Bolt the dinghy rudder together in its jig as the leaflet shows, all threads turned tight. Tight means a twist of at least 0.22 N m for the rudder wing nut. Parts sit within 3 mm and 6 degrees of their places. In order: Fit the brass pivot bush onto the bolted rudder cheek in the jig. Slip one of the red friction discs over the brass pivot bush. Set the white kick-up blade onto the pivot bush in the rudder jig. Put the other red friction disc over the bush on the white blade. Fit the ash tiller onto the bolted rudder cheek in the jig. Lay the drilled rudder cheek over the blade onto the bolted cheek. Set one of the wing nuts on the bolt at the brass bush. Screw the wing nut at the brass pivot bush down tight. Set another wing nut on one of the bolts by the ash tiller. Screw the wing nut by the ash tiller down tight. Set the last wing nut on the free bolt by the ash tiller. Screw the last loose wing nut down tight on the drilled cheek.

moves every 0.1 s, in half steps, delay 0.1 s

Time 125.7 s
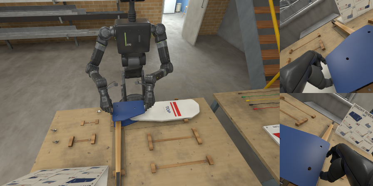C544 R446691400519598503511500401032t514515624i515579625m506544574r490540566l479539560e394658489 L509692408481598498488499599032t514486625i515421625m506456575r490459566l479461560e561661497

R526508507 L476504503
R524508509 L476506503
R524508509 L476506503
R526508507t515499499 L476504503t517498499
R526508507 L478504502
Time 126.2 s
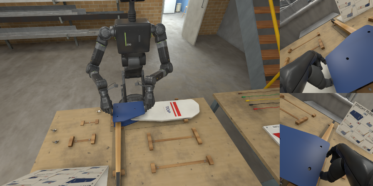C544 R446694400519598502511500401032t514515624i515579625m506544574r490540566l479539560e394659490 L509695408481598498488499599032t514486625i515421625m506456575r490459566l479461560e561661498

R526508507 L476504503
R524510509 L476504503
R524510509 L476504503
R524510509t515498500 L475504501
R524508509 L475504501i503500501
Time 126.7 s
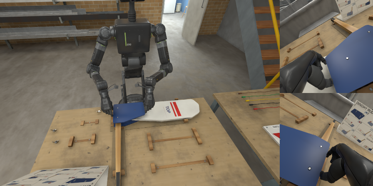C544 R446697400519598502511500401032t514515624i515579625m506544574r490540566l479539560e395660491 L510698408481598498488499599032t514486624i515421625m506456575r490459566l479461560e560662498

R526508507 L476504503
R526508507t515498501i503499501 L476504503
R526510507 L476504503
R526510507 L473504502i503500500
R526508507 L473504502
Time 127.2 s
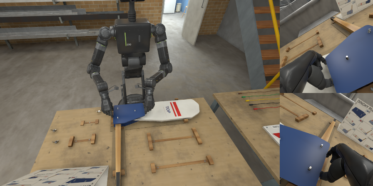C544 R446701400519598503511500401032t514514625i515579626m506544574r490540566l479539560e395660491 L510701408481598498488499599032t514486624i515421626m506456575r490459566l479461560e560662499

R526504507t515499500 L474500504
Rt514499500i503500500 L476498503
hold
Rt514499499
R526498507t511500500i502498500
R513490506t504505500i501495500 L489490505t516497500i502500500
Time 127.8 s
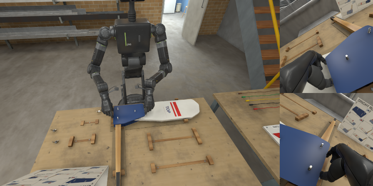C544 R446702400519598502511500401032t514514624i515579626m506544574r490540566l479539560e396660491 L509702408481598498488500599032t514486624i515421625m506456575r490459566l479461560e560662499

R495478503502498496500t502505500 L504478507
R482450504t502505500i501495500 L520448509
R472420508t501502500i500496500 L531420512
R462420533t501518496i501482496m500500498r500500498l500500498 L548414524499492506500t506500500i498500500
R452444567t499500500i500499500m500500499r500500499l501500500 L571432543498484508500t491502500
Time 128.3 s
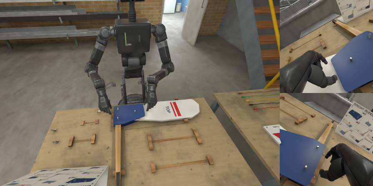C544 R440688402520598503512500401019t515523624i515570625m506544574r490540566l478539559e388657492 L516688411478598497487500599030t530483624i517421625m506456575r490459566l479461560e567661500

R452468586t500499500i500502500m500500501r500500501 L589452560496480512500t487502500e571502564
R458480585r500500501l500500501 L595464566494478513500t488502500e572498578
R471490560m500500501 L596470567496478512500e570494586
L595472566496478512500t497501500e565490589
L594474564496478512500
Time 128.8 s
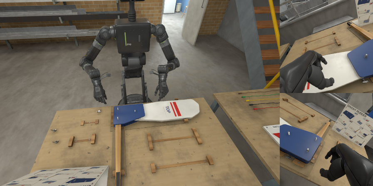C544 R431684418520598503512500401020t515522624i515572625m506543574r490540566l478539560e376653506 L539678427470594487468503595032t516486624i515421625m506456575r490459566l479461560e584660520

R502500499 L596474563496476512500
L594472564496478512500
L592472565496478512500
L592472565493478511500
L592472565493478511500
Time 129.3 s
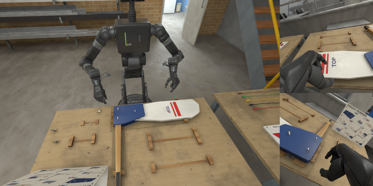C544 R432684418520598503512501401021t515522624i515572625m506543574r490540566l478539560e376653506 L563671443463590475449503586032t515486624i515421625m506456575r490459566l479461560e597652546

L591472563496478512500
R499500498 L593472562496478512500
L593472562496478512500
L591474563495478510500
L586476559495478510500
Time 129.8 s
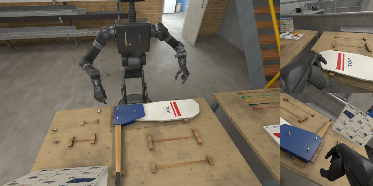C544 R431684418520598503512501401021t515522624i515572625m506543574r490540566l478539560e376653506 L586664459460584463433500574032t515486624i515421625m506456575r490459566l479461560e598641572

L578478553496480509500
L552484534497488507500
hold
L504500500
hold
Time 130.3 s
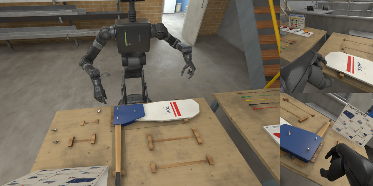C544 R431684419520598503512501401021t515522624i515572625m506543574r490540566l478539560e376653505 L597661467459581457427499568032t515486624i515421625m506456575r490459566l479461560e593639581

hold
hold
R499500498 L498500497
R498502497 L497502495
R497502495
L500500496
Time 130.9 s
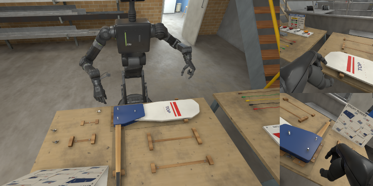C544 R431684418520598503512501401021t515522624i515572625m506543574r490540566l478539560e376653505 L597661467459581458427499568032t515486624i515421625m506456575r490459566l479461560e593639581

hold
hold
B501499500
B505494503
B511484509
B520473515
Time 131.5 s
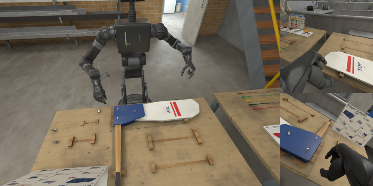C544 R431683417520598503513500401021t515522624i515572625m506543574r490540566l478539560e374653502 L597661467459581457426499568032t515486624i515421625m506456575r490459566l479461560e591639579

B527464520
B534456524
B537450527
B540448528
B539449528
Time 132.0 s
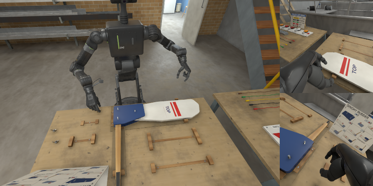C544 R421684393520598505521501402021t515522624i515572625m506543574r490540566l478539560e357652472 L583661456463581454421499561032t515486624i515421625m506456575r490459566l479461560e567639568

B538450528
B533455525
B528462521
B522472515
B514482510
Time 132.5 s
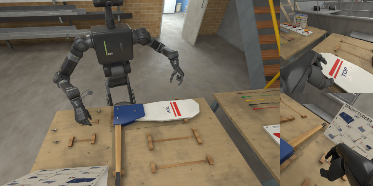C544 R413684367520598507529501404021t515522624i515572625m506543574r490540566l478539560e344653442 L568661444468581451416499554032t515486624i515421625m506456575r490459566l479461560e544639555

B506492504
hold
hold
hold
hold
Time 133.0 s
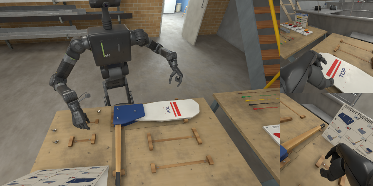C544 R414684364519598507530500405021t515522624i515572625m506543574r490540566l478539560e343653439 L568661443468581451415499553032t515486624i515421625m506456575r490459566l479461560e542639554

hold
hold
hold
hold
hold
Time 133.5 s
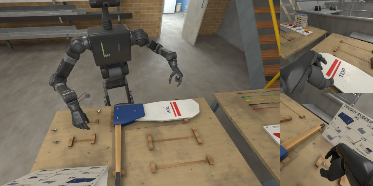C544 R413684364519598507530501405021t515522624i515572625m506543574r490540566l478539560e343653439 L567661442468581451415499553032t515486624i515421625m506456575r490459566l479461560e542639554

hold
R501504528498494504500
R503510557496486509500
R502514583494480513500
R503514592494478513500
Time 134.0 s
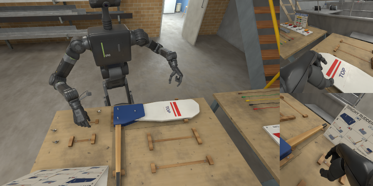C544 R413685371515599506536500407021t515522624i515572625m506543574r490540566l478539560e339651445 L567661442468581451415499553032t515486624i515421625m506456575r490459566l479461560e542639554

R505516598494478513500
R504518597494478513500
R504526597494478513500
R503532592496480512500
R502540583497488507500
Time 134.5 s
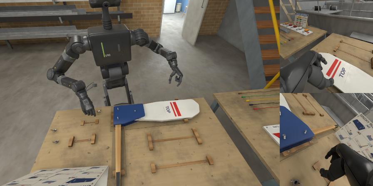C544 R414691397502600501554500416021t515522624i515572625m506543574r490540566l478539560e331648459 L567661442468581451415499553032t515486624i515421625m506456575r490459566l479461560e542639554

R502546572
R500544557
R500538542
R499522522
hold
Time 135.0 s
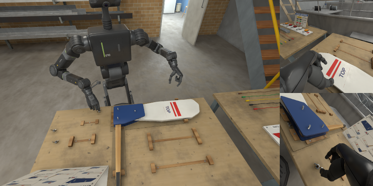C544 R414701413500600500557500418021t515522624i515572625m506543574r490540566l478539560e331648472 L567661443468581451415499553032t515486624i515421625m506456575r490459566l479461560e542639554

hold
R501500497
R501504497
R499522498501500502500
R499540498
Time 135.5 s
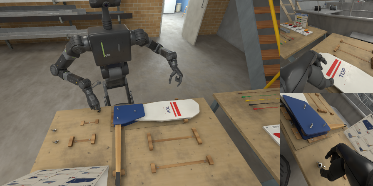C544 R414702413500600500557500418021t515522624i515572625m506543574r490540566l478539560e332649472 L567661442468581451415499553032t515486624i515421625m506456575r490459566l479461560e542639554

R499546498
R499538498
R501522497
hold
hold
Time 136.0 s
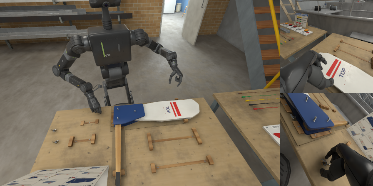C544 R414711413500600500557500418020t515522624i516572625m506543574r490540566l478539560e334651473 L567661442468581451415499553032t515486624i515421625m506456575r490459566l479461560e542639554

hold
R497500499t500504500i500497500
hold
Rt500504500i500496500
Rt500504500i500496500
hold
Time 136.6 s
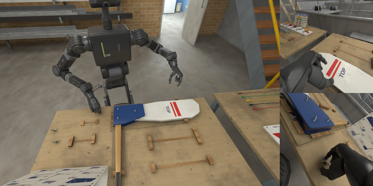C544 R414711413500600500557500418014t516527624i516569625m506543574r490540566l478539560e334650474 L567661442468581451415499553032t515486624i515421625m506456575r490459566l479461560e542639554

Rt499503500i499496500
Rt499503500i499496500
Rt500503500i500496500
Rt500503500i500495500
R500496500t500503500i501495500
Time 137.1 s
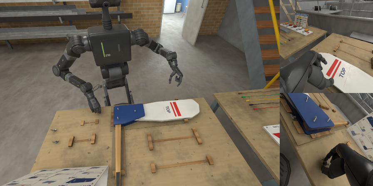C544 R414711413500600500557500418007t515531624i515564626m506543574r490540566l478539560e334650474 L567661442468581451415499553032t515486624i515421625m506456575r490459566l479461560e542639554

R502476499t500503500i501495500
R510452496t500502499i500497499
R532434487t501505498i501495498m500500497r500500497l501500498
R556426480
R574430468t501507499i501494499m500500497r500500497l501500497
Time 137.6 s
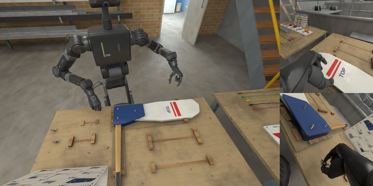C544 R419699411500600500557500418006t515531624i516562625m506544572r490540564l479539558e337654469 L567661443468581451415499553032t515486624i515421625m506456575r490459566l479461560e542639554

R585438466m500500497r500500497
R594450484500498500500m500500497r500500497l500500497
R599462507m500500497
R605478510500498500500
R612490501500498500500m500500498r500501499l500501499
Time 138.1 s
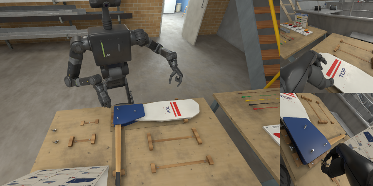C544 R444687409499600500557500418006t515532624i516562626m507544568r490540560l479539555e363670457 L567661442468581451415499553032t515486624i515421625m506456575r490459566l479461560e542639554

R612498491
R612500487502498499500e600512449
R611500485e581494422
R606500486499498498500e576486422
R599498485499498498500e581488452
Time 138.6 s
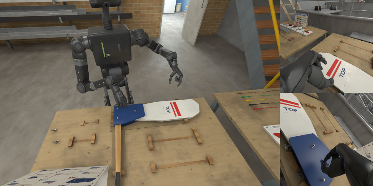C544 R473687407499600500559501419006t515532624i516562626m507544567r490541560l479540554e389671443 L568661442468581451415499553032t515486624i515421625m506456575r490459566l479461560e542639554

R590500489e580490476
R570504492
R545512493499498498500
R520510495
hold
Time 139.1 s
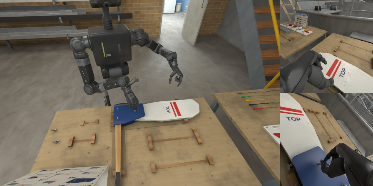C544 R489689405499600500560500420006t515532624i516562626m507544567r490541560l479540554e402670439 L568661443468581451415499553032t515486624i515421625m506456575r490459566l479461560e542639554

hold
R499500498
hold
R500502496
R499506494
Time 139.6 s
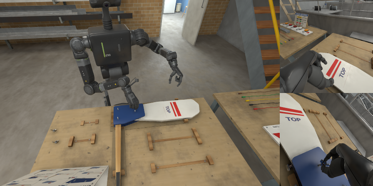C544 R489689405500600500560500420006t515532624i516562626m507544567r490541560l479540554e402670439 L567661442468581451415499553032t515486624i515421625m506456575r490459566l479461560e542639554

R499508494
R498510497
R499510498
R499510498
R499508498
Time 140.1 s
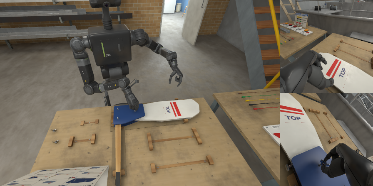C544 R489692405500600500560500420006t515532624i516562626m507544567r490541560l479540554e402670440 L567661442468581451415499553032t515486624i515421625m506456575r490459566l479461560e542639554

R499510498
R499510498
R496510498
R496510498
R499510498
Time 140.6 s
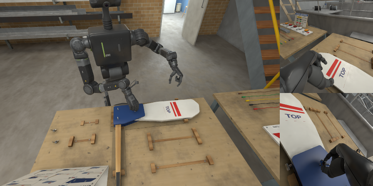C544 R489694405500600500560500420006t515532624i516562626m507544567r490541560l479540554e401670441 L567661442468581451415499553032t515486624i515421625m506456575r490459566l479461560e542639554

R501510497
R499510498
R499510498
R499510498
hold
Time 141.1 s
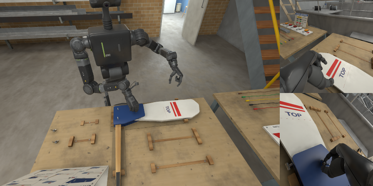C544 R489697405500600500560500420006t515532625i516562626m507544567r490541560l479540554e400671441 L567661442468581451415499553032t515486624i515421625m506456575r490459566l479461560e542639554

hold
R499500498
hold
hold
Rt502506498r499501499l500501499
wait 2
R498500497t501504499i500496499
Rt500501500i500499500
Rt500499500i500501500
Rt500499500i500502500
Rt500498500i500502500
Rt500497500i500503500
Rt500493500i500507500m500500502r500500502l500500501
Rt500489500i500511499m500501503l500500502
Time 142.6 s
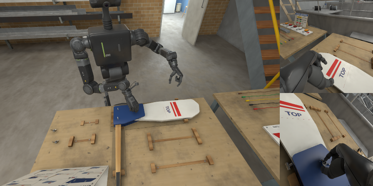C544 R489697405500600500560500420011t515528624i516565626m507544567r490542559l478541553e400671441 L567661442468581451415499553032t515486624i515421625m506456575r490459566l479461560e542639554

Rm500501504l501498503
Rm500500505r500500502l501498503
Rr500500502l501499503
Rm500499503r500500502l501499502
Rr500500502l500500502
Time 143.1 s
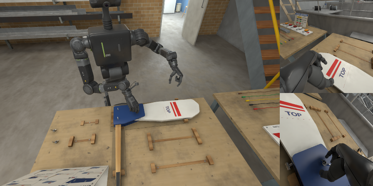C544 R489697405500600500560500420026t515518624i516575625m507544573r490541563l479539558e400671441 L567661442468581451415499553032t515486624i515421625m506456575r490459566l479461560e542639554

Rr500500502l500500502
R499498498
R498494504r500499501
R494490509r500499501
R492490510
R487490506501498502500
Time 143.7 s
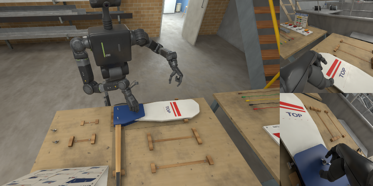C544 R488696406500600500560500420026t515518624i516575625m507543574r490541565l478539560e399671442 L567661442468581451415499553032t515486624i515421625m506456575r490459566l479461560e542639554

R474494500503488501500r500500501
R461498494502480499500
R455502500502476499500i499500500
R462500512502476499500
R474500526500476500500
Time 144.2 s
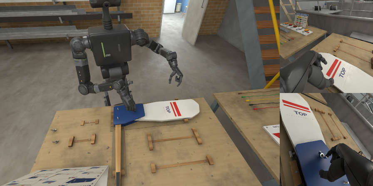C544 R480695407500600500572500430028t515518624i515578625m507543574r490540566l478539560e389670440 L567661442468581451415499553032t515486624i515421625m506456575r490459566l479461560e542639554

R488500533500476500500i500496500
R506500532500476500500i501495500
R519500523503476501500
R531500512503474501500
R535500495502476499500i501498500
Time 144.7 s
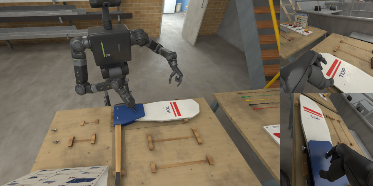C544 R482695414499600501585501448025t515518624i515573625m507543574r490540566l478539560e387669437 L567661443468581451415499553032t515486624i515421625m506456575r490459566l479461560e542639554

R533500477500476500500i501500500
R523500465500476500500i501502500
R510500456500476500500i500504501
R494500452502476499500i500506501
R479500454502476499500i499507501
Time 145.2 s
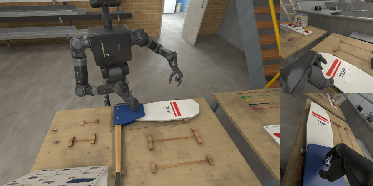C544 R487695407499600501595501468024t515518624i516571625m507543574r490540566l478539560e389665427 L568661443468581451415499553032t515486624i515421625m506456575r490459566l479461560e542639554

R466500460499476498500i499506500
R456500475499478498500i498503500
R455502492500478500500
R461500510500476500500i499496500
R474500523500476500500i500494500
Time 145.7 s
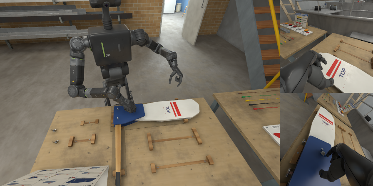C544 R478695403500600500599500489029t515518624i514582626m507543574r490540566l478539560e380660422 L567661442468581451415499553032t515486624i515421625m506456575r490459566l479461560e542639554

R490500530501476502500i500492499
R506500532501476502500i501492499
R522500524502476499500
R533502512502474499500i501498500
R539500495500474500500
